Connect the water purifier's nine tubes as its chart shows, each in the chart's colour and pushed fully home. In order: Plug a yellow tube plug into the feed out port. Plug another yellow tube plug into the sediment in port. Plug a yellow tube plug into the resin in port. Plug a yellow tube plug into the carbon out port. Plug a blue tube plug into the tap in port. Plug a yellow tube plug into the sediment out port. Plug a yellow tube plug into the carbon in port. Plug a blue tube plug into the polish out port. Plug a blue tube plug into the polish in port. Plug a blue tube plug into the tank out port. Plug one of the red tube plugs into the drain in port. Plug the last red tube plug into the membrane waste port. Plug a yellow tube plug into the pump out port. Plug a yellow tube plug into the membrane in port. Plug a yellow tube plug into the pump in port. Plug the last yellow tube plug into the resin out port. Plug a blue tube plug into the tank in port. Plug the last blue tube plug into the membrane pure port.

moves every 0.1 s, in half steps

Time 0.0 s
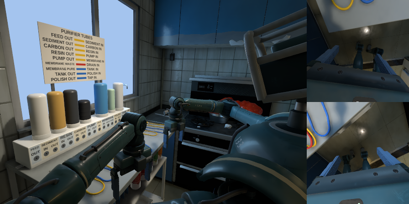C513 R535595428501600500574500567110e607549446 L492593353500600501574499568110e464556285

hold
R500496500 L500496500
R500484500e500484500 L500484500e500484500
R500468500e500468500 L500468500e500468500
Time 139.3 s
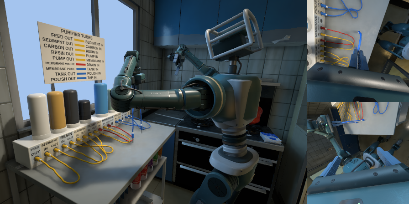C513 R544501526472569433523572565110e617509548 L482540461507599512591499458005e476527393

L507496602482500511500e497442613
L507496585485502507500e505456590
L503500558490502505500e508470564
L501500528
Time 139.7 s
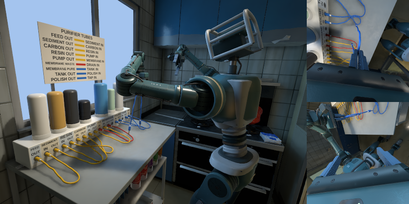C513 R544501526472569433523572565110e617509548 L484539479501600500591499458005e477517412

L500500506500500500500
hold
hold
hold
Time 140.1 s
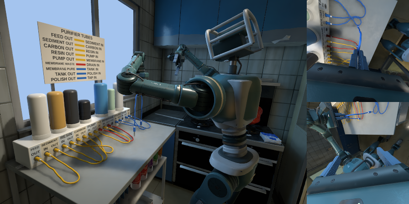C513 R544501525472569433523572565110e617509548 L484539480501600500591499458005e477517413

hold
hold
hold
hold
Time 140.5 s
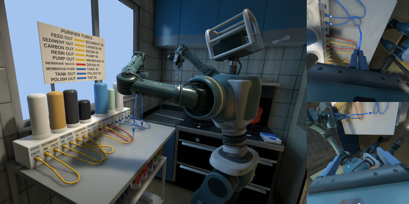C513 R544501525472569433523572565110e617509548 L484539480501600500591499458005e477517413

hold
hold
hold
hold
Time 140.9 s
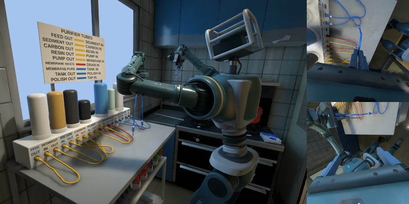C513 R544501525472569433523572565110e617509548 L484539480501600500591499458005e477517413

hold
hold
hold
hold
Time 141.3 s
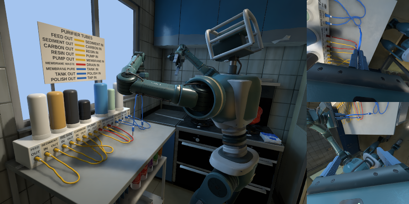C513 R544501525472569433523572565110e617509548 L484539480501600500591499458005e477517413

hold
hold
hold
hold
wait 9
